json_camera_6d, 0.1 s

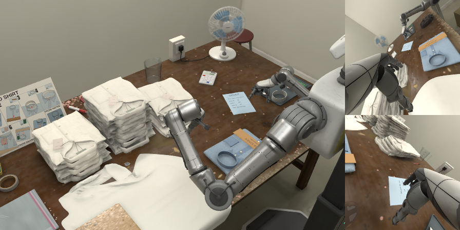R 522 -94 2067, -8 79 61, -95 -24 19, 67, tips 9 -6 134, 16 107 136, 7 47 80, -11 44 72. L 92 56 1513, -20 64 74, -48 59 -64, 104, tips 9 10 133, 25 -112 135, 6 -113 135, -11 -113 131. Base. Camera 1373, 0 -76 -65
{"right": {"position": [0.522, -0.094, 2.067], "rotation": [-0.301, 0.564, -0.769, -0.950, -0.244, 0.193], "gripper": 0.067, "thumb": [0.009, -0.006, 0.134], "index": [0.016, 0.107, 0.136], "middle": [0.007, 0.047, 0.080], "ring": [-0.011, 0.044, 0.072]}, "left": {"position": [0.092, 0.056, 1.513], "rotation": [0.853, 0.484, -0.192, -0.482, 0.594, -0.643], "gripper": 0.104, "thumb": [0.009, 0.010, 0.133], "index": [0.025, -0.112, 0.135], "middle": [0.006, -0.113, 0.135], "ring": [-0.011, -0.113, 0.131]}, "base": [0.000, 0.000, 0.000]}

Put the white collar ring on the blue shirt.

{"right": {"position": [0.563, -0.124, 2.108], "rotation": [-0.452, 0.467, -0.760, -0.886, -0.330, 0.324], "gripper": 0.067, "thumb": [0.010, -0.007, 0.134], "index": [0.016, 0.108, 0.136], "middle": [0.007, 0.047, 0.079], "ring": [-0.011, 0.044, 0.071]}, "left": {"position": [0.092, 0.056, 1.513], "rotation": [0.853, 0.484, -0.193, -0.482, 0.594, -0.644], "gripper": 0.104, "thumb": [0.009, 0.010, 0.133], "index": [0.025, -0.112, 0.135], "middle": [0.006, -0.113, 0.135], "ring": [-0.011, -0.112, 0.131]}, "base": [0.000, 0.000, 0.000]}
